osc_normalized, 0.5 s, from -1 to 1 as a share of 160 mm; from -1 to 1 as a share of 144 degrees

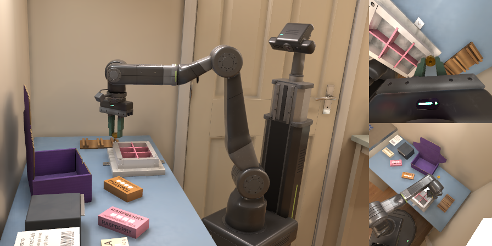R 387 -371 85, 0 0 -100, 35 -94 0, 24. Base. Camera 1125 685 487, -69 -67 -26, -71 70 7

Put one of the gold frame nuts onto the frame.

[0.001, 0.000, -0.066, 0.000, 0.000, 0.000, 1.00, 0.000, 0.000, 0.000]
